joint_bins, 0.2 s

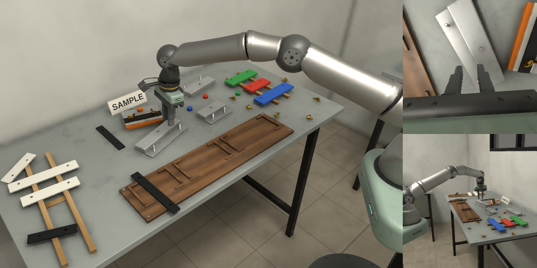R joints 16 65 13 42 -9 71 -52, 755 -130 80, 6 4 -100, 69 -72 2, 26. Torso joints 535. Camera 480 813 768, 13 -78 -61, -99 -17 0

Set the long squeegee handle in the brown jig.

124 129 121 126 137 117 178 0 128
